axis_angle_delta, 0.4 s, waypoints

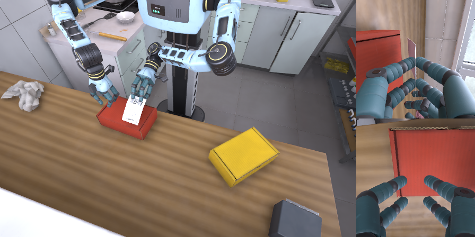R 496 -127 136, 0 0 -100, 2 100 0, 23, tips 19 -20 131, 19 20 131, -19 20 131, -19 -20 131. L 454 3 162, 90 -1 -43, 43 -1 91, 0, tips 19 5 131, 19 -6 130, -19 -6 130, -19 6 130. Base. Camera 908 354 730, -58 -22 -79, -37 93 1

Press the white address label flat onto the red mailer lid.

right position: 0.0 -0.1 0.0; rotation: 0.45 0.89 -0.04 0.1; gripper: 2.4; thumb: 0.0 0.0 0.1; index: 0.0 0.0 0.0; middle: 0.0 0.0 0.0; ring: 0.0 0.0 0.0
left position: 0.0 -0.1 0.0; rotation: -0.98 0.17 -0.03 0.1; thumb: 0.0 -0.7 -0.3; index: 0.0 1.0 -0.5; middle: 0.0 0.9 -0.4; ring: 0.0 -1.2 -0.6
base: 0.1 -6.2 0.1
